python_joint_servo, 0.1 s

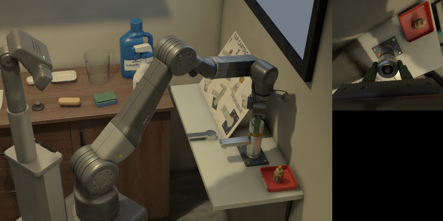R joints 18 51 55 0 74 -133, 646 -255 1007, 0 0 -100, -90 -43 0, 51. Torso joints 488. Base. Camera -775 -910 2183, 64 49 -59, 61 -79 1
arm.servo_j([0.308, 0.889, 0.961, -0.001, 1.296, -2.325])
arm.gripper.move(0.051)
torso.move(0.488)
base.move(0.000, 0.000, 0.000)

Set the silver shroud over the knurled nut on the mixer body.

arm.servo_j([0.308, 0.895, 0.979, -0.003, 1.264, -2.289])
arm.gripper.move(0.041)
